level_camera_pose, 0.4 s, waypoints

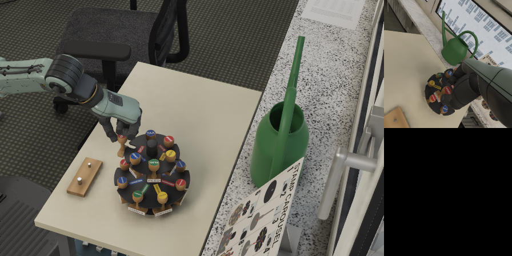R -129 1104 1092, 0 100 0, 99 0 16, 10, tips 20 35 149, 21 75 150, 8 54 77, -13 51 68. Camera 2032, 3 70 71, 100 -4 0
R468776523500600500599500516010t500500500i500500500m500500500r500500500

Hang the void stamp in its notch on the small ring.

R474777521500600500599500514000t500510497i501491498
